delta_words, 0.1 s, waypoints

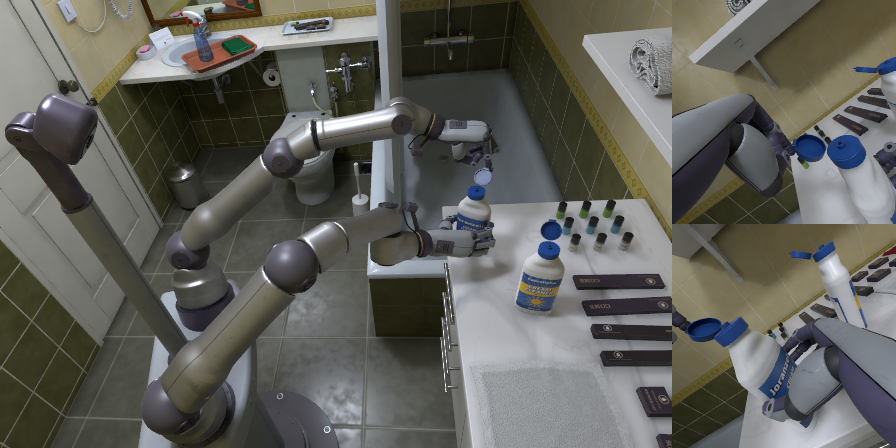R 234 817 806, 53 34 78, 83 0 -56, 72, tips 17 8 137, 27 96 138, 6 96 138, -15 89 133. L 280 697 879, 48 87 -10, -86 49 16, 0, tips 23 -48 89, 22 -52 137, 6 -36 99, -11 -31 88. Camera 922, -9 69 72, 99 13 0

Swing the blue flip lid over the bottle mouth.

R near 1 tipaway 0 close 15t502536494i498475498m500486498r500497500 L left 10 up 10 near 15 tipaway 0t500500499i500500500m500500500r500500500
